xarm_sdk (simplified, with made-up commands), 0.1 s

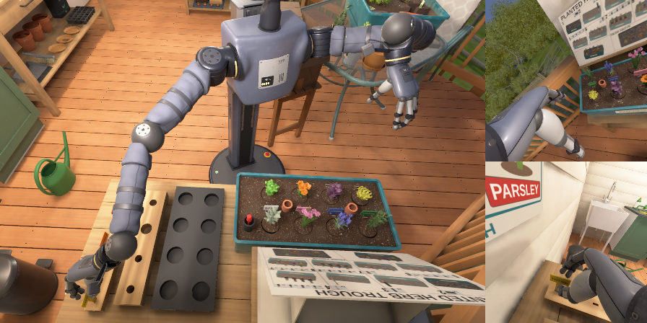R 549 -790 900, 34 -30 -89, -49 -87 11, 20, tips 15 28 125, 24 63 126, 6 63 126, -10 40 66, -21 39 60. L 485 169 1191, 0 0 -100, -100 0 0, 96, tips 15 12 123, 21 -106 124, 4 -106 125, -13 -107 122, -28 -104 102. Base. Camera 805 -456 1699, -51 26 -82, 41 91 4
right.set_servo_cartesian([548.5, -790.4, 899.6, 173.2, -26.1, -26.4])
right.set_gripper_position(176)
right.move_thumb(15.0, 28.4, 124.7)
right.move_index(24.1, 63.4, 125.5)
right.move_middle(6.4, 63.1, 125.6)
right.move_ring(-9.6, 40.3, 65.5)
right.move_little(-21.3, 38.8, 59.5)
left.set_servo_cartesian([484.8, 169.1, 1191.5, 179.9, 0.0, -90.0])
left.set_gripper_position(850)
left.move_thumb(15.1, 12.0, 123.1)
left.move_index(21.1, -105.7, 124.2)
left.move_middle(4.0, -106.2, 125.3)
left.move_ring(-12.5, -106.9, 121.5)
left.move_little(-28.1, -104.4, 102.2)
base.move(0.0, 0.0, 0.0)

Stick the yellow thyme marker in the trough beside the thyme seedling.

right.set_servo_cartesian([547.0, -791.5, 897.1, 173.1, -26.1, -26.4])
right.set_gripper_position(142)
right.move_thumb(15.0, 31.9, 123.6)
right.move_index(23.6, 60.2, 125.1)
right.move_middle(6.4, 60.6, 124.1)
right.move_ring(-9.7, 39.9, 65.0)
right.move_little(-20.8, 39.5, 59.6)
left.set_servo_cartesian([484.5, 169.5, 1191.6, 180.0, 0.0, -90.0])
